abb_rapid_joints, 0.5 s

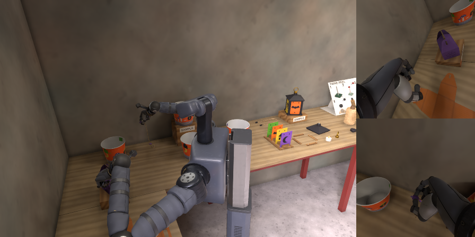R joints 74 76 -61 104 48 -80 93, 581 -480 270, 40 12 -91, 49 -87 10, 0, tips 17 35 106, 20 56 107, 6 44 64, -10 42 57, -22 41 52. L joints 76 60 -49 132 70 -91 51, 461 200 291, 8 -3 -100, -97 23 -9, 19, tips 17 -23 106, 17 -71 108, 6 -43 75, -10 -41 66, -22 -39 60. Torso joints 648. Base. Camera -122 1004 1063, 25 -87 -43, -97 -25 -7
T_ROB_R: MoveAbsJ [74.4,76.1,-60.6,104.5,48.0,-80.3,93.4], vmax, fine, tool0;
T_ROB_R: g_MoveTo 0.3;
T_ROB_R: Set_thumb [17.0,34.7,106.0];
T_ROB_R: Set_index [19.8,55.9,107.5];
T_ROB_R: Set_middle [6.1,44.1,63.7];
T_ROB_R: Set_ring [-9.8,41.6,56.8];
T_ROB_R: Set_little [-21.7,41.3,51.6];
T_ROB_L: MoveAbsJ [75.7,59.9,-49.1,131.8,69.7,-90.6,50.9], vmax, fine, tool0;
T_ROB_L: g_MoveTo 19.2;
T_ROB_L: Set_thumb [16.5,-23.2,106.2];
T_ROB_L: Set_index [16.6,-71.4,107.9];
T_ROB_L: Set_middle [6.4,-43.4,74.6];
T_ROB_L: Set_ring [-9.7,-40.5,66.2];
T_ROB_L: Set_little [-21.5,-38.9,60.1];
Set_torso [648.0];
Set_base [0.0,0.0,0.0];

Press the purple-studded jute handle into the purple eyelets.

T_ROB_R: MoveAbsJ [89.1,68.6,-52.4,106.0,58.7,-90.1,74.3], vmax, fine, tool0;
T_ROB_R: g_MoveTo 0.0;
T_ROB_R: Set_thumb [20.1,47.3,98.8];
T_ROB_R: Set_index [21.3,44.4,100.4];
T_ROB_R: Set_middle [6.0,45.5,62.3];
T_ROB_R: Set_ring [-10.7,42.7,55.6];
T_ROB_R: Set_little [-21.4,41.4,51.4];
T_ROB_L: MoveAbsJ [86.9,29.4,-64.1,129.2,57.1,-100.8,40.0], vmax, fine, tool0;
T_ROB_L: g_MoveTo 19.0;
T_ROB_L: Set_thumb [16.5,-23.0,106.2];
T_ROB_L: Set_index [16.4,-71.4,107.8];
T_ROB_L: Set_middle [6.3,-43.5,75.2];
T_ROB_L: Set_ring [-9.7,-40.7,66.2];
T_ROB_L: Set_little [-21.3,-38.9,60.2];
